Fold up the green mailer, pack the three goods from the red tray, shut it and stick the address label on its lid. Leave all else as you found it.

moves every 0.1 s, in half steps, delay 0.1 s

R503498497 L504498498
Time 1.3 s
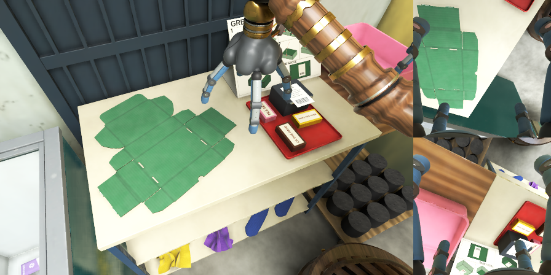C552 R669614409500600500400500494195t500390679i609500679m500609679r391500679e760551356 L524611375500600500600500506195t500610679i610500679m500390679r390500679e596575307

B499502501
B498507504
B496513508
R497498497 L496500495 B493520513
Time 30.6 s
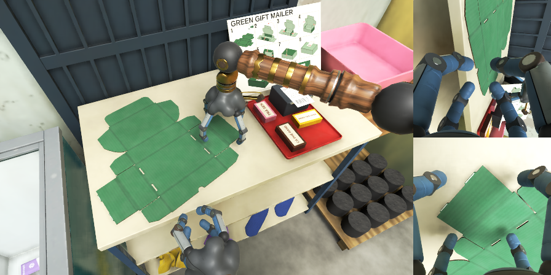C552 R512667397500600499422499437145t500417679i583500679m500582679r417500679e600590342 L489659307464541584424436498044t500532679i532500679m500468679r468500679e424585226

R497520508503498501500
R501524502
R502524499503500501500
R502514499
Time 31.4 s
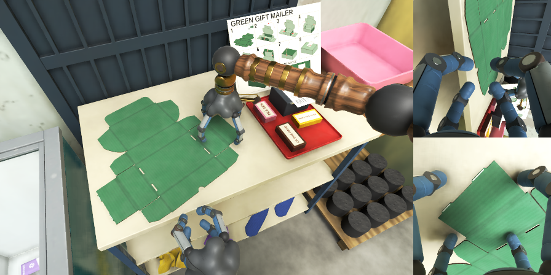C552 R510672400498600499424498435145t500417679i583500679m500582678r417500679e596590341 L489659307464541584424436498044t500532679i532500679m500468679r468500679e424585226

Rt500509500i492500500m500491501r508500500
Rt500512500i489500500m500487501r511500500
R503508497t500510500i488500500r512500500
Rt500507500i488500500m500487500r512500500
Ri488500500r511500500
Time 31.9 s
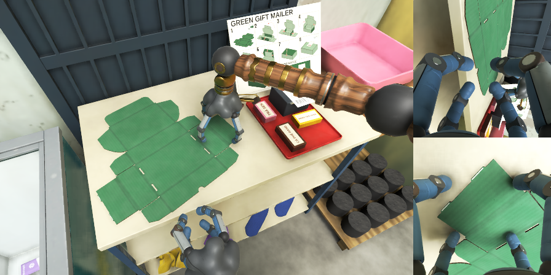C552 R509672400498600499424498435133t500427679i574500679m500580679r427500679e596590341 L489659307464541584423436498044t500532679i532500679m500468679r468500679e424585226

Rt500507500m500488500r505500500
Rt500504500i499500500m500488500r501500500
Rt500505500
Rt500501500i498500500m500498501r502500500
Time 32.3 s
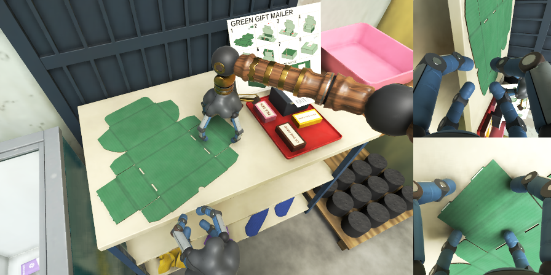C552 R509672400499600499424498435119t500434679i571500679m500572678r431500679e596590341 L489659307464541584423436498044t500532679i532500679m500468679r468500679e424585226

Rt500504499i493500499m500495500r507500499
Rt500506499i488500499m500490500r511500499
Rt500507498i486500498m500488499r514500498
Rt500505499m500488499
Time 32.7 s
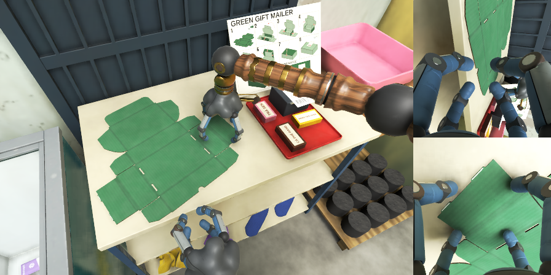C552 R509672400498600499424498435113t500438678i571500679m500571679r431500679e596590341 L489659307464541584423436498044t500532679i532500679m500468679r468500679e424585226

hold
hold
hold
hold
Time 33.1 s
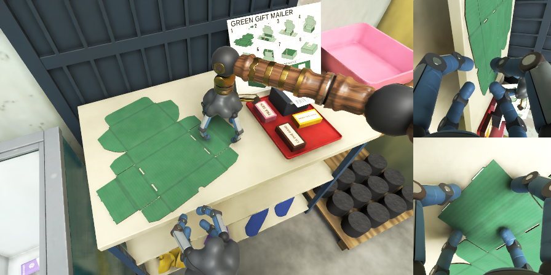C552 R510672400499600499424499435099t500443677i571501679m500562678r431501679e596590341 L489659307464541584423436498044t500532679i532500679m500468679r468500679e424585226

hold
hold
R504508498
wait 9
R516504482501504497500
R527500463501510497500
R533500452502512499500i486500499
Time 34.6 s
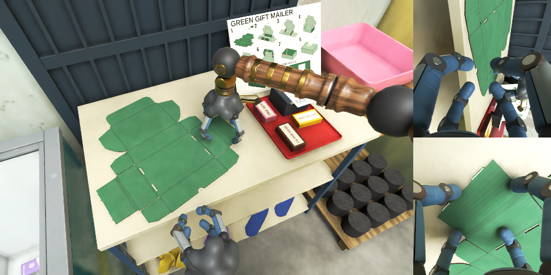C552 R511672398499600500422499437097t500443677i570500678m500560677r431500679e597591341 L489659307464541584423436499044t500532679i532500679m500468679r468500679e424585226

R532500450500510500500
R531500448499510498500
R529500449499512498500e537522489
R530500451499512498500
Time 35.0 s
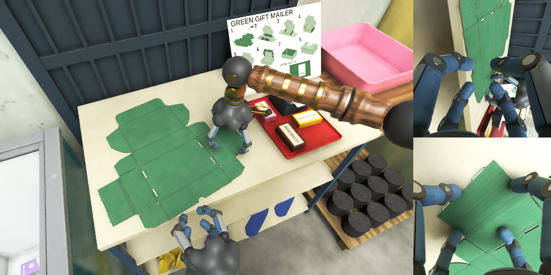C552 R518672387499600501417500444096t500443677i570501679m500559677r431500679e609599338 L489659307464541584424436499044t500532679i532500679m500468679r468500679e424585226

R531500453497510499500
R530500451498510501500
R530500451500510500500
R530498451499510498500
